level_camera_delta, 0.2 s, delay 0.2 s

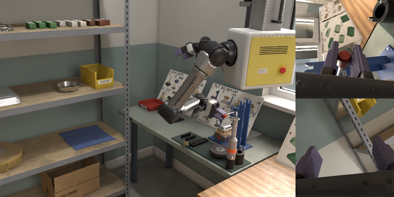R 219 385 1966, -80 49 35, -55 -35 -76, 94. L 441 670 1642, 65 26 -71, -16 97 20, 25. Base. Camera 888, 1 33 94, 100 -2 0

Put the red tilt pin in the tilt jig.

R500500500 L509499508500501500475 B500500500
